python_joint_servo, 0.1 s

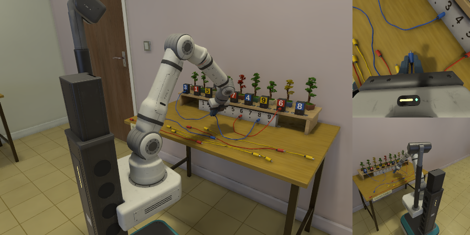R joints 0 24 108 48 48 -106, 594 126 82, 16 55 -82, 96 -28 -1, 13. Torso joints 310. Base. Camera -370 -766 568, 57 74 -36, 78 -63 -4
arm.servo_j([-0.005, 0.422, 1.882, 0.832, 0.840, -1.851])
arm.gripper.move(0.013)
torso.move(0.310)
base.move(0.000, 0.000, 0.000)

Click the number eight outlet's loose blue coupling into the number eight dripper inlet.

arm.servo_j([0.086, 0.423, 1.851, 0.825, 0.824, -1.776])
arm.gripper.move(0.000)
